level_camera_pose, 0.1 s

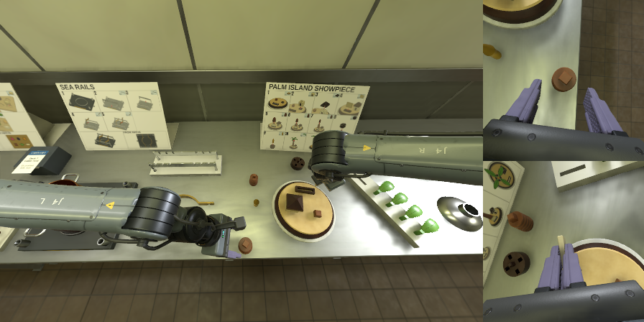R 309 519 276, 43 85 29, 40 10 -91, 7. L -15 540 74, 49 87 -4, -8 0 -100, 64. Base. Camera 635, 0 83 56, 100 0 0
R577630319543585529540510409007 L496635268549587496492500400064 B500500500

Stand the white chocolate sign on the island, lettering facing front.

R572630318548585522525511404006
